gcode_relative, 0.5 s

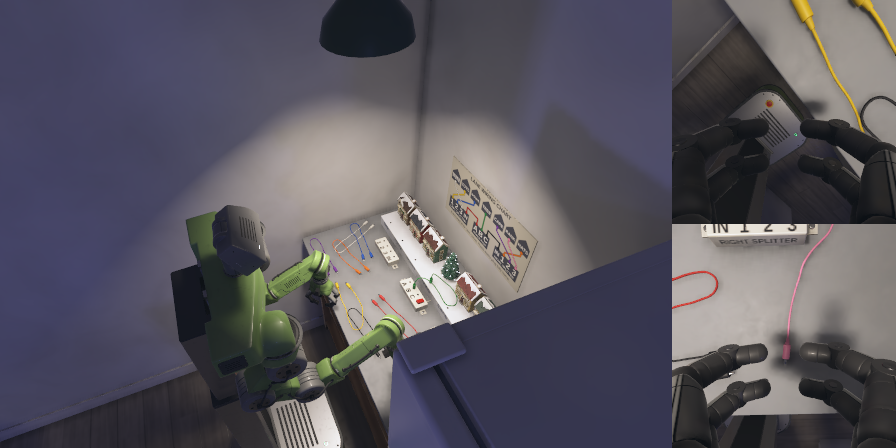R 468 -198 115, 25 0 -97, 0 -100 0, 26, tips 18 -21 131, 18 21 130, -18 21 131, -18 -21 131. L 301 189 51, 0 0 -100, 77 -64 0, 25, tips 19 21 131, 18 -21 131, -18 -21 131, -18 21 131. Base. Camera 80 -814 1532, 20 67 -71, 93 -35 -7

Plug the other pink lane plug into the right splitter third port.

T1 G91 G1 X14.8 Y0.0 Z-0.6 A0.2 B1.4 C0.1 S21.8
T1 M100 (thumb) 0.0 2.0 -1.0
T1 M100 (index) 0.0 -2.0 -1.1
T1 M100 (middle) 0.0 -3.6 -1.2
T1 M100 (ring) 0.0 3.8 -1.1
